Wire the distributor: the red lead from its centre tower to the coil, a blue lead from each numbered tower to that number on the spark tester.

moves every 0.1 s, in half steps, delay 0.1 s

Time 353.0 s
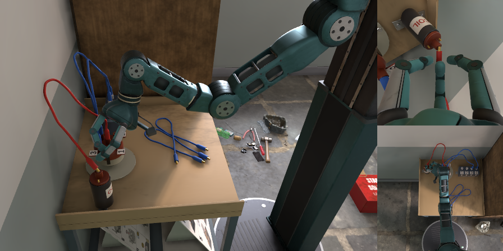C538 R448634392454559434472420447026t500475652i522513653m512493630e530615432

R483510490509490475500
R482508487508490473500
R482510487507490475500
R485508490507492479500
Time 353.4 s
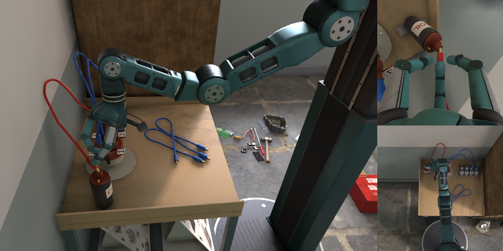C538 R445636390470569435463428441026t500475652i522513653m512493630e521602430

R493506493506494485500
R498504498
hold
hold
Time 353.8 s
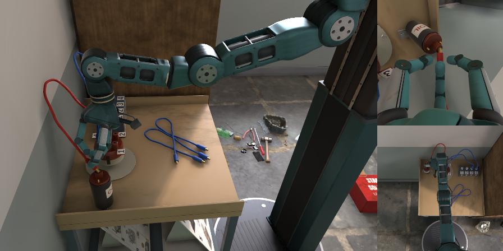C538 R444637389478574436459434437026t500475652i522513653m512493630e514587428

hold
hold
hold
R498502498
